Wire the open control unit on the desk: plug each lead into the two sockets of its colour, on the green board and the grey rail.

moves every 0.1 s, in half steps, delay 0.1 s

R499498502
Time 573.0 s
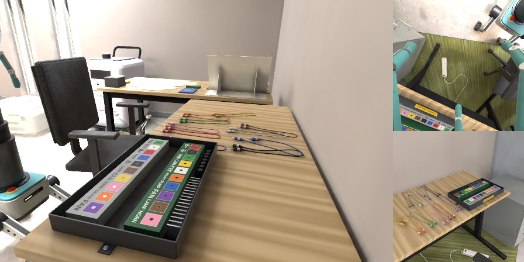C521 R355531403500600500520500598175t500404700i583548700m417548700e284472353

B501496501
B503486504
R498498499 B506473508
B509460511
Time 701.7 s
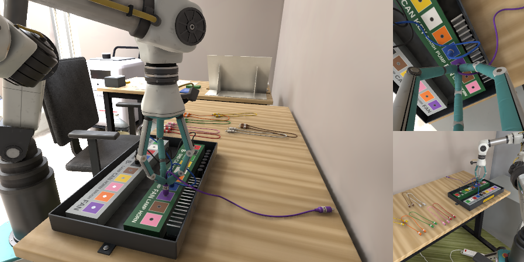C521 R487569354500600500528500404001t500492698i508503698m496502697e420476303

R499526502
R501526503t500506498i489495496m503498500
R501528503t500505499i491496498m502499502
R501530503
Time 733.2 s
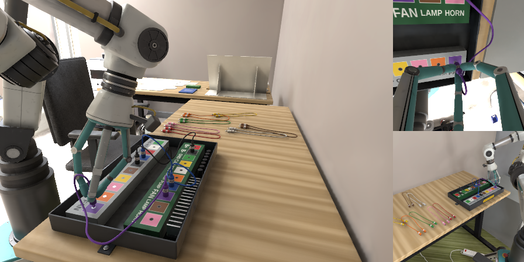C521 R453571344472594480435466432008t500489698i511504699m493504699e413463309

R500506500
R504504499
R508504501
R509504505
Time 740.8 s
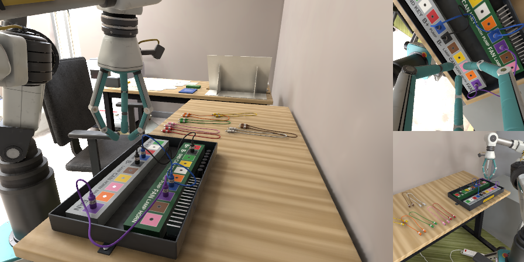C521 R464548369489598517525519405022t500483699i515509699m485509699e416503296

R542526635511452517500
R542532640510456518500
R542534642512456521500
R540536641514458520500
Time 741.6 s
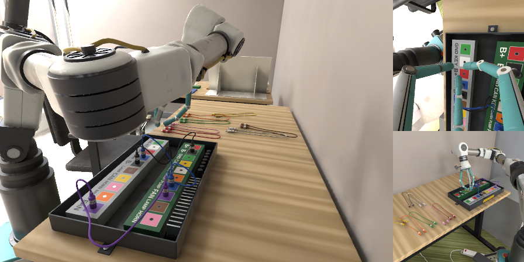C521 R477557418457588518565545439022t500483699i515509699m485509699e476517327

R539542637522462521500
R537544630523466519500
R534548620524470517500
R528548601521476514500
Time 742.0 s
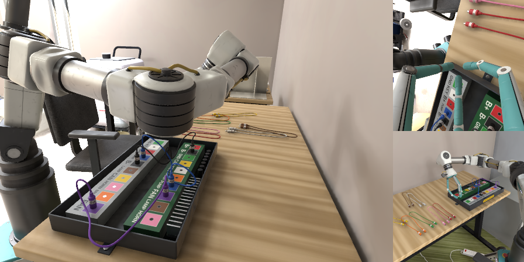C521 R483563443441579517570561463022t500483699i515509699m485509699e491527352

R522548582518480510500
R516538557513486506500
R511528536507492505500
R506516519504498501500
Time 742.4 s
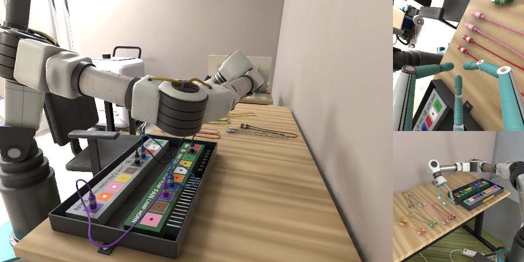C521 R487571458432572517569570480022t500483699i515509699m485509699e496534369

hold
hold
R501502503500500500500
hold
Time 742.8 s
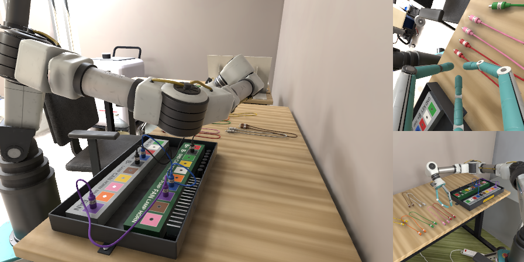C521 R488572460432571517569571482022t500483699i515509699m485509699e496535371

R499502502
R494506506
R486510510
R473518518
R461524527500498500500
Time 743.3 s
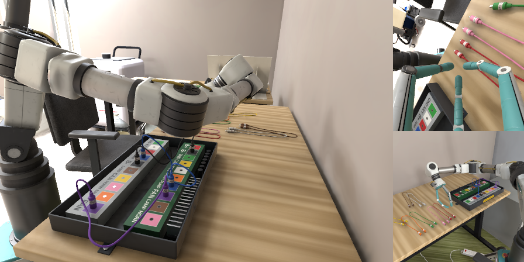C521 R487573461431571517569571482022t500483699i515509699m485509699e496535371

R453530530
R452536530
R458538523e494512494
R469534517
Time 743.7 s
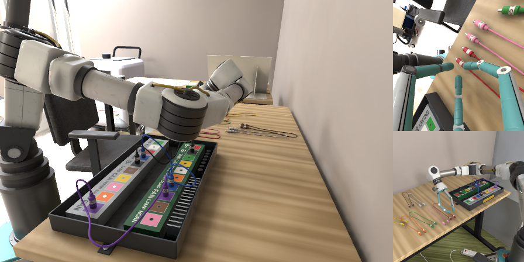C521 R479577465431571517569571483022t500483699i515509699m485509699e495539373

R482526510
R492520506
R499516504
R501512503t500502500i498499500m502499500
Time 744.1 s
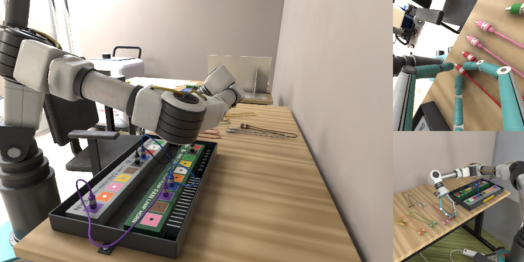C521 R474582467431571517569571483022t500483699i515509699m485509699e494540373

R501510503t500505500i496498500m504498500
R501510503i496498500m504498500
Rt500504500i497498500m504498500
Rt500503499i496498499m504499499
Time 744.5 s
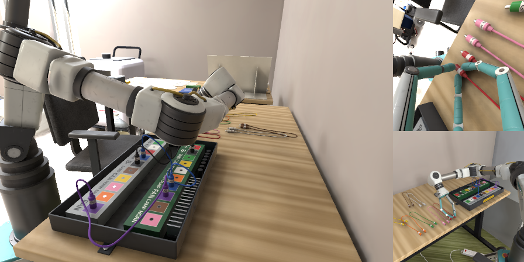C521 R474584467431571517569571483014t500487699i512506699m488506699e494541373

R499500502t500503498i494498498m506498498
R499494502t500505498i492497497m508498497
R501486503m508497498
R502478501t500502500
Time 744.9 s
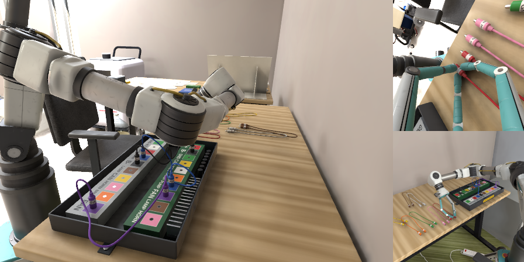C521 R474583467431571517569571483009t500491698i511504699m489505699e494541373

R502462494499500502500i492498498
R500446481501500504500
R502438458501500509500m508498497
R502438433504500514500t500501500
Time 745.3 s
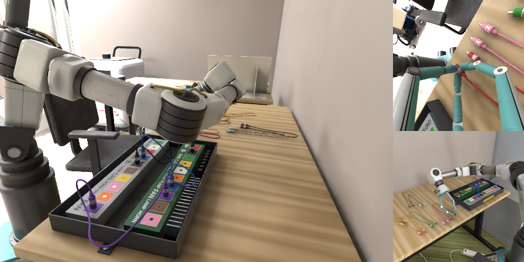C521 R474577466431570517568571483008t500492698i511504699m489504699e495539372

R503454406504500520500i491498497
R503474389505498523500
R503496389505498523500m508499498
R502508403505498521500e463496413
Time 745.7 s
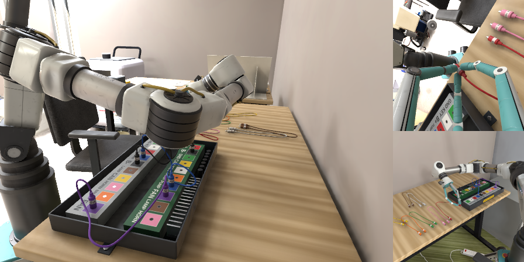C521 R474567450424562519560578485008t500492698i511504699m489504699e491537359

R500514432503500516500i491499498
R500516458i491499497
R500520481501498504500
R502526494499498502500
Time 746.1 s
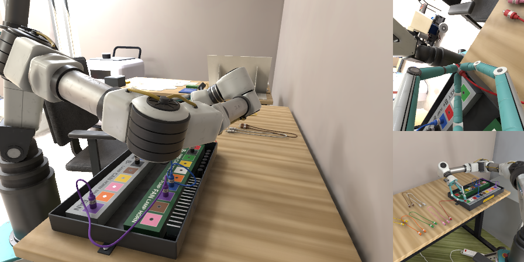C521 R474567436418554521552584487008t500492698i510505699m489505699e486537347

R502528501
R501528504i494499498m507499498
R501524504t500501500i498500499m502500499
R501522504t500499500i501500500m499500500
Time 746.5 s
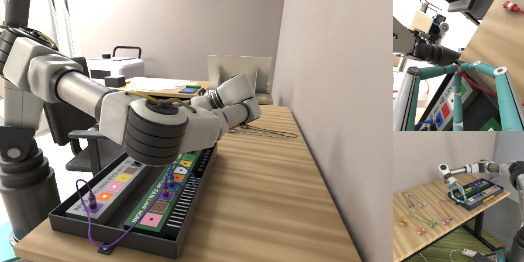C521 R473572435418553520551585488008t500492698i510505699m489505699e486538347

R501518503t500498500i501501500m499501500
R501516503
hold
hold
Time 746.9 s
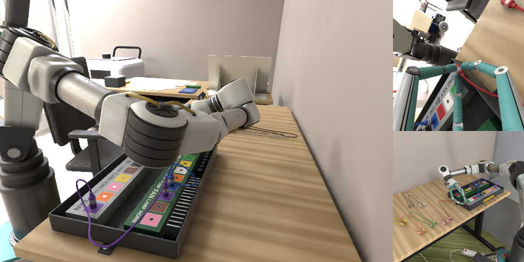C521 R474574435417553520551585488012t500489698i512505699m487506700e485539347

Ri499500500
Rt500498501i496499500m505499500
hold
Ri500501500m501500500
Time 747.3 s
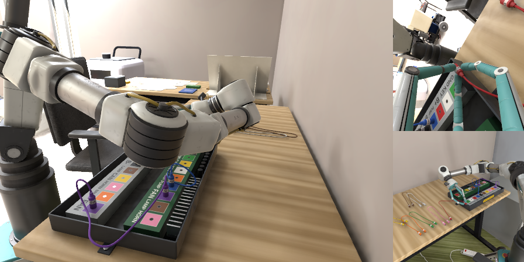C521 R474575435417553520551585488012t500487699i511505700m489506700e485539347

R499504502t500505498i495498498m504498498
Rt500507497i493497497m506497497
Rt500507498
Rt500505499i494496498
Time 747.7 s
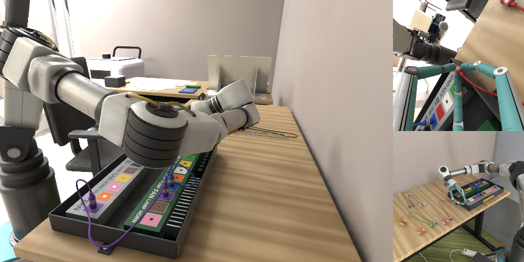C521 R473575435417553520551585488011t500488699i510505699m490505699e485540347

hold
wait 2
R501494503t500510497i488494496m511494496
R502482501t500516494i481489492m518489492
R507458498497500490500t500518493i479488490m521488490
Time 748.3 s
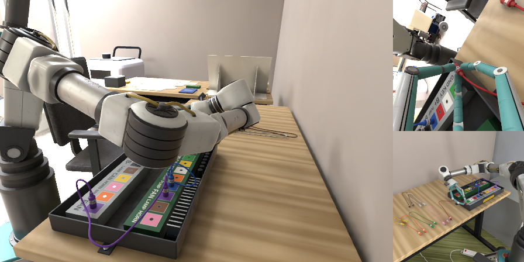C521 R473575435417553520551585487010t500488699i510505699m490505699e485539347

R513436494495500479500t500516494i479487490m521487490
R524416487490500461500
R533412480486500442500
R541422472481500426500
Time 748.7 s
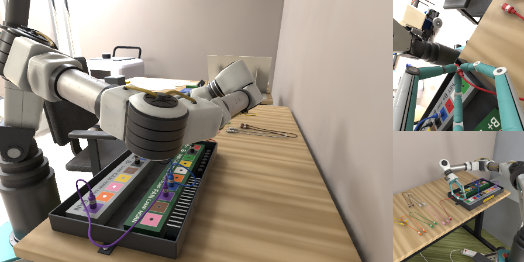C521 R476565434424563518561578485008t500490698i509505699m490504699e486533346

R545440469479500414500e497414471
R547464468477500407500e492422470
R547484468476500405500e486420468
R547500468477500407500e482438466
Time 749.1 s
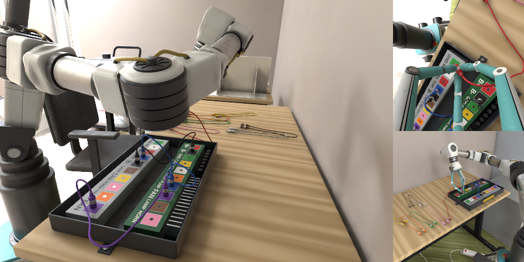C521 R486555427465593508591536478008t500490698i509505699m490504699e487519343

R545512467480500412500
R542530470483500426500
R538542475486500442500
R527552484490500463500
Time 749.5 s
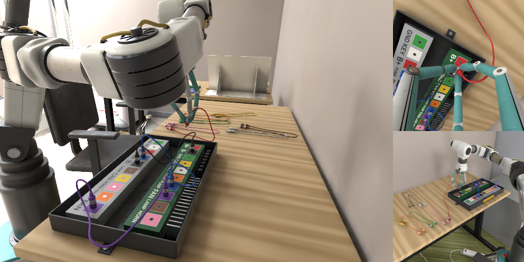C521 R498557420520598495595480477008t500490698i509505699m490504699e485511339

R518554491495500479500
R508544496497500490500
R503532499
R501518503
